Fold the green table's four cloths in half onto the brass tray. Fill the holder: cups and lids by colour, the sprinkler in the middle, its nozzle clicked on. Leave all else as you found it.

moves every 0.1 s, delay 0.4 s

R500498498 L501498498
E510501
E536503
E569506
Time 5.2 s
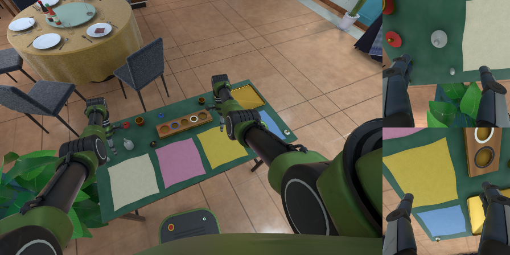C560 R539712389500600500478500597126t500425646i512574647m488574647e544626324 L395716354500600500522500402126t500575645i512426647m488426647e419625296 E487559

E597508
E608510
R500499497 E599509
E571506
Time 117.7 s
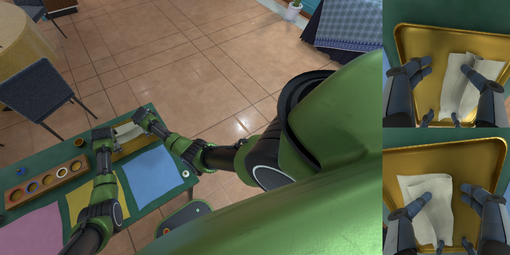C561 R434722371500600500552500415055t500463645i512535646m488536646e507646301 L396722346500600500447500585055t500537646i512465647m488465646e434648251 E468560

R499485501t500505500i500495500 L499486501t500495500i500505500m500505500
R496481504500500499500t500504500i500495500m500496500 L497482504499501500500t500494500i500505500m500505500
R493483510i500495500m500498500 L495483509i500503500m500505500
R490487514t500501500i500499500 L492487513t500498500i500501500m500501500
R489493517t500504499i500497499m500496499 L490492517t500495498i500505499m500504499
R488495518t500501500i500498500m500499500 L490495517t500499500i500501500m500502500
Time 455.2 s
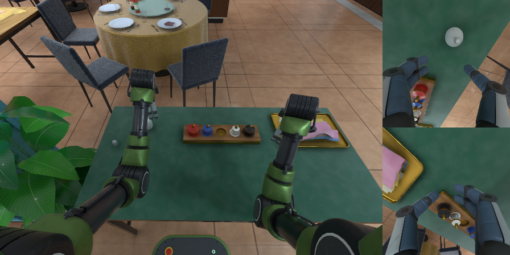C553 R593650351499600500436499423028t500477645i512522646m488522647e565653278 L452651390500600500478500597069t500544646i512458647m488458647e451640299 E500552

R503499495 L495512499500499500500
hold
hold
hold
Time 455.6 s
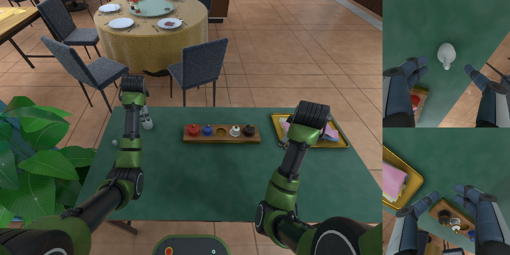C553 R597649344500600500433500426028t500477645i512522646m488522647e566654273 L442658392500600500473500596069t500544646i512458647m488458647e446641298 E500552

hold
L500504499t500498500i500501500m500501500
L500509499t500495500i500504500m500504500
L500515499t500499500i500501500m500501500
L500518499t500495500i500504500m500504500
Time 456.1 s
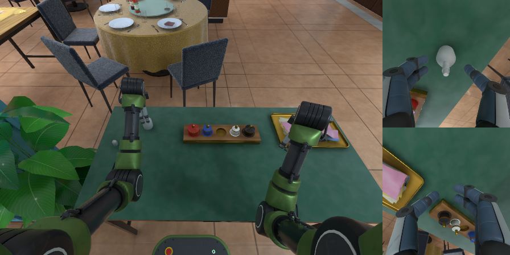C553 R598649344500600500433500426028t500477645i512522646m488522647e566655272 L442660391500600500473500596069t500544646i512458647m488458647e446642296 E500552

L500520499t500501500i500500499m500501500
L500520499
L500517499t500502500i500499500m500499500
L500514499
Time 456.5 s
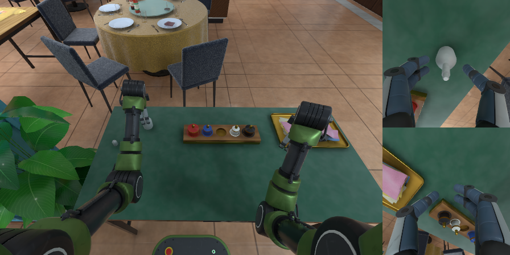C553 R598649344500600500433500426028t500477645i512522646m488522647e566654272 L442664391500600500473500596064t500541646i512460647m488460647e446643296 E500552

L500509499
L500506499
hold
hold
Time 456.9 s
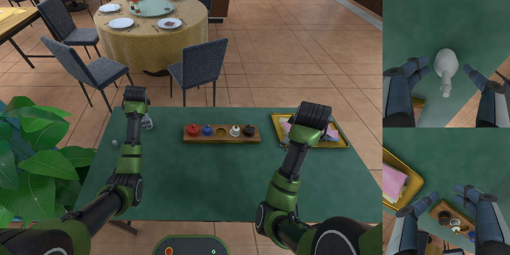C553 R598649344500600500433500426028t500477645i512522646m488522647e566654272 L442670391500600500473500596064t500541646i512460646m488460647e446644293 E500552

hold
Lt500496500i500504500m500504500
Lt500495500i500505500m500505500
Lt500495500i500505500m500505500
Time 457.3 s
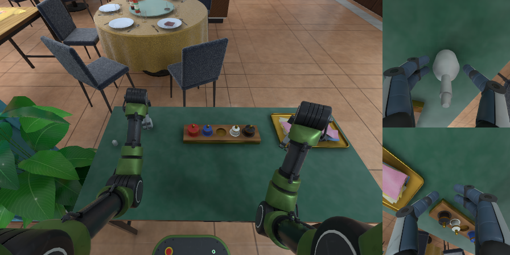C553 R598649344500600500433500426028t500477645i512522646m488522647e566654272 L442673391500600500473500596064t500541646i512460647m488460647e446645293 E500552

Lt500495500i500505500m500505500
Lt500495500i500505500m500505500
Lt500495500i500505500m500505500
Lt500495500i500505500m500505500
Lt500494500i500505500m500505500
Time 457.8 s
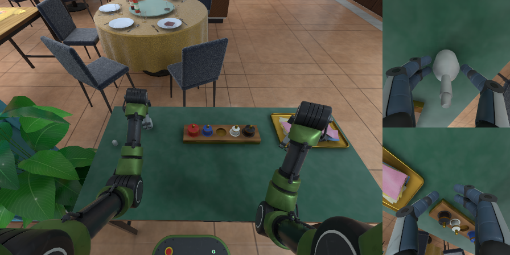C553 R598649344500600500433500426028t500477645i512522646m488522647e566654272 L442673391500600500473500596055t500537646i512464647m488464647e446645292 E500552

Lt500498500i500505500m500505500
Lt500497499i500502499m500502499
Lt500492498i500505499m500506499
Lt500487496i500509497m500509497
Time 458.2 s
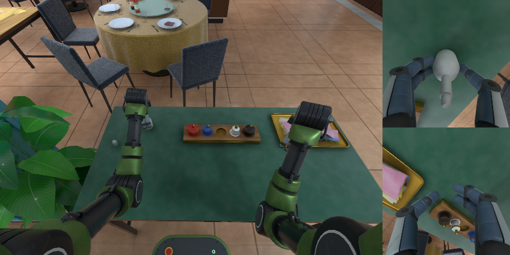C553 R598649344500600500433500426028t500477645i512522646m488522647e566654272 L442673391500600500473500596044t500531646i512470647m488470647e446645292 E500552

Lt500486496i500510498m500511498
Lt500486496i500511497m500511497
Li500511498
Lt500487497
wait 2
L500490499
L501480500
L509470503500501500500
L520466506500503500500
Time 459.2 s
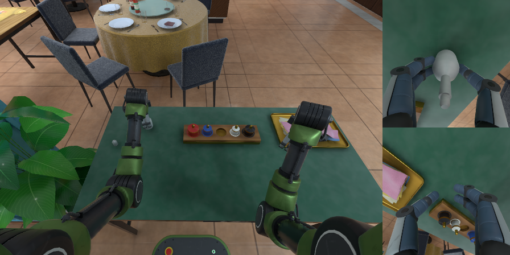C553 R598649344500600500433500426028t500477645i512522646m488522647e566654272 L442673391500600500473500596041t500529645i512471646m488471647e446645292 E500552

L533471509500504500500
L542479511500504500500
L548487512500505500500
L550491512500505500500
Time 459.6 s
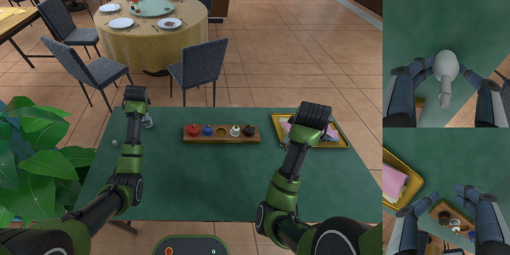C553 R598649344500600500433500426028t500477645i512522646m488522647e566654272 L443668392500600500473500596041t500529645i512471647m488471647e446644294 E500552

L551495511500506500500
L552496510500507500500
L552496509501507500500
L552496509501507500500
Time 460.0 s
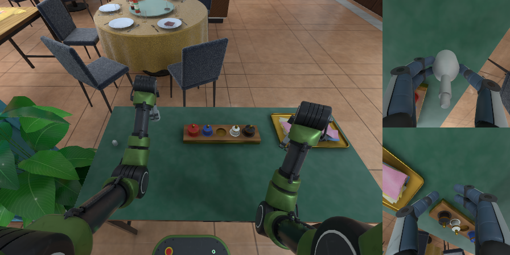C553 R598649343500600500433500426028t500477645i512522646m488522647e566654272 L455660396500600500478500597041t500529645i512471647m488471647e451639300 E500552

L552497508501507500500
L552498506500507499500
L552497503500506499500
L552498500500506499500
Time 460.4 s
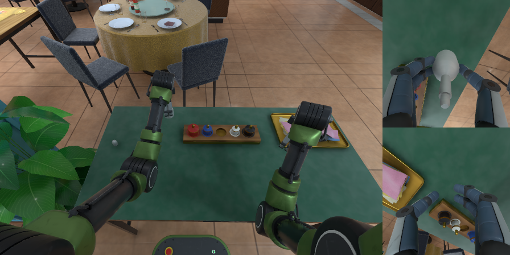C553 R598650343500600500433500426028t500477645i512522646m488522647e566654272 L473659399499600499485500599041t500529645i512471647m488471647e459635303 E500552

L553498496500507500500
L553499494501508500500
L552499492501508500500
L551499491501507499500
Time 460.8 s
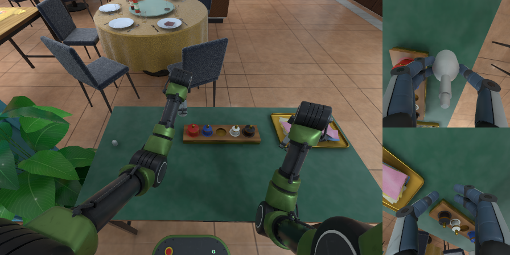C553 R598650343500600500433500426028t500477645i512522646m488522647e566654272 L490659402500600500493500600041t500529645i512471647m488471647e466630306 E500552

L551500490500507499500
L551501489500507499500
L550501485500508500500
L546502478500508500500
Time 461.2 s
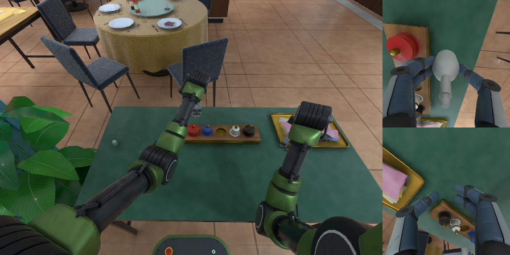C553 R598650343500600500433500426028t500477645i512522646m488522647e566654272 L508659401499600500501500600041t500529645i512471647m488471646e475626307 E500552

L537502468500507500500
L526503460500505499500
L515502455500503499500
L507502456
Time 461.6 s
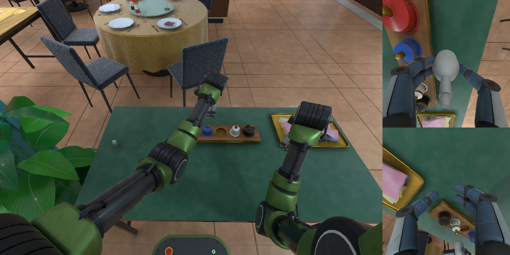C553 R598650343500600500433500426028t500477645i512522646m488522647e566654272 L524659399500600500509500600041t500529645i512471647m488471646e483622307 E500552

L501501464
L499500474
L498500486
L498499493
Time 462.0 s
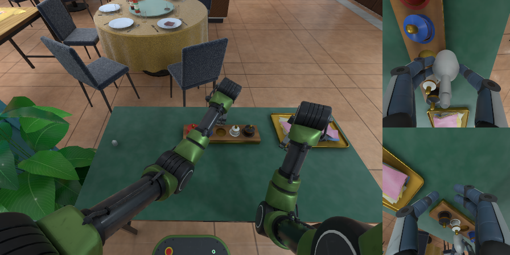C553 R598650343500600500433500426028t500477645i512522646m488522647e566654272 L537661386500600500517500599041t500529645i512471647m488471646e486627300 E500552

hold
hold
hold
L499500499
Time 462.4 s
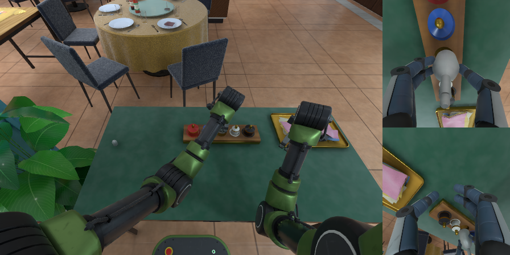C553 R598650344500600500433500426028t500477645i512522646m488522647e566654273 L537661377500600500517500599041t500529645i512471647m488471646e485633294 E500552

L499501498
L499503498
L499505498
L498506499
L498506499
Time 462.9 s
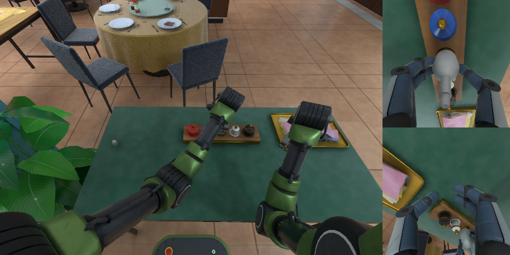C553 R598650344500600500433500426028t500477645i512522646m488522647e566654273 L537661376500600500517500599041t500529645i512471647m488471646e485633293 E500552

L498506499
L499506499
L499506499
L499505499
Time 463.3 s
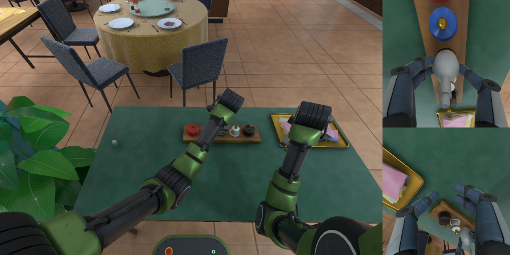C553 R598650344500600500433500426028t500477645i512522646m488522647e566654273 L537663376500600500517500599041t500529645i512471647m488471646e484634293 E500552

L499504499
L499504499
L499503499
L499503499
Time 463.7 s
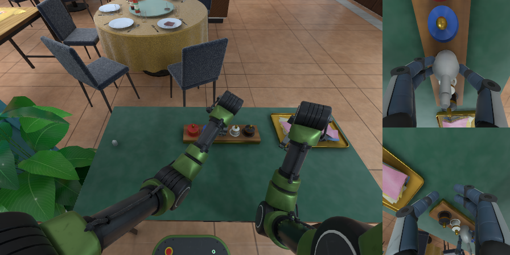C553 R598650344500600500433500426028t500477645i512522646m488522647e566654272 L537666376500600500517500599041t500529645i512471647m488471646e484634292 E500552

L499502499
L499502499
hold
L499499499
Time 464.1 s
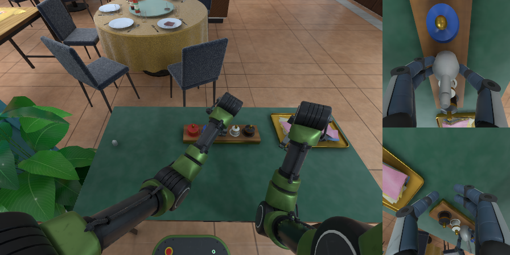C553 R598650344500600500433500426028t500477645i512522646m488522647e566654272 L537668376500600500517500599041t500529645i512471647m488471646e484635292 E500552

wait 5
Lt500490498i500509498m500509498
Lt500496499i500503499m500503499
Lt500501500i500499500m500499500
Lt500502500i500498500m500498500
Lt500503500i500497500m500497500
Lt500504500i500496500m500496500
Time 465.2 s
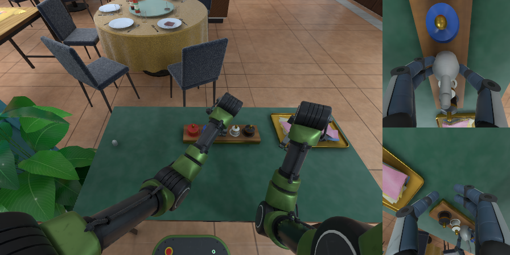C553 R598650344500600500433500426028t500477645i512522646m488522647e566654273 L537668376500600500517500599043t500530645i512470647m488470646e484635292 E500552

Lt500507500i500494500m500494500
Lt500505500
hold
hold
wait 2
